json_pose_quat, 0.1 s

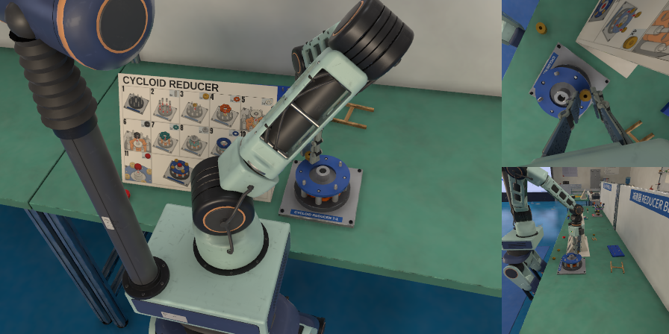R 391 -92 110, -1 0 -100, 64 77 0, 24. Base. Camera -479 -244 1024, 64 23 -74, 25 -96 -8
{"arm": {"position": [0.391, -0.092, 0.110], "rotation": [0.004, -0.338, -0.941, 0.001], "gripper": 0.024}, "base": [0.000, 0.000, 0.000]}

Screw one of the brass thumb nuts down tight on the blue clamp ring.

{"arm": {"position": [0.391, -0.092, 0.105], "rotation": [0.003, -0.337, -0.941, 0.001], "gripper": 0.016}}
